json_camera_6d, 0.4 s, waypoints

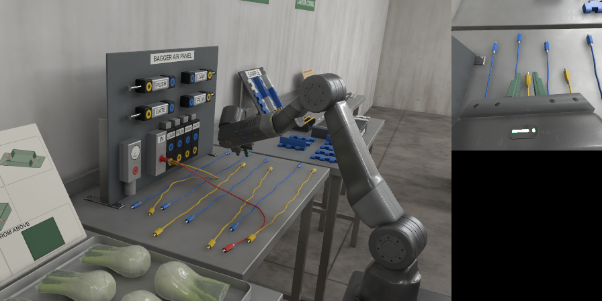R 63 8 1642, 19 50 85, 94 15 -30, 24. Base. Camera 538, 6 -95 -29
{"arm": {"position": [0.063, 0.008, 1.642], "rotation": [0.276, -0.854, 0.440, 0.942, 0.151, -0.300], "gripper": 0.024}, "base": [0.000, 0.000, 0.000]}

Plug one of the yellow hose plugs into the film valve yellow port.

{"arm": {"position": [0.065, 0.020, 1.651], "rotation": [0.316, -0.849, 0.424, 0.921, 0.167, -0.352], "gripper": 0.024}, "base": [0.000, 0.000, -0.001]}
